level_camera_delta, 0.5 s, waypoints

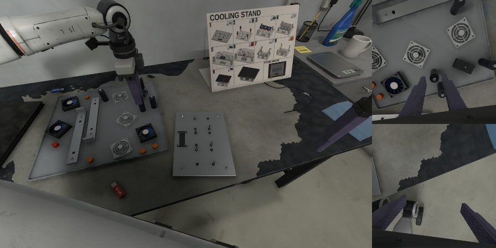R 366 301 162, 0 100 0, 97 0 -25, 128. L -176 393 440, 0 100 0, -12 0 99, 37. Base. Head 15 52. Camera 469, 0 78 62, 100 0 0

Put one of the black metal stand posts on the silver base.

R500500500 L500534500500497500463 B500500500 E500500
